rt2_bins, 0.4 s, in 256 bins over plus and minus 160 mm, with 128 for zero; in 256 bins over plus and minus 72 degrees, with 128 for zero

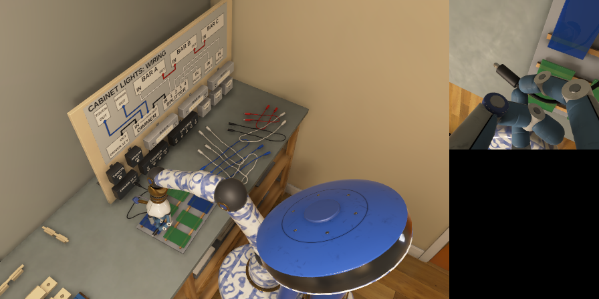R 484 113 113, -6 26 -96, -20 -95 -24, 13, tips 0 27 100, 7 -1 140, -9 0 141. Base. Camera -104 542 1360, 36 -55 -76, -84 -54 0

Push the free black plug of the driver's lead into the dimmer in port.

0 147 83 126 124 119 81 235 128 128 128 128 128 128 128 128 128 128 128 128
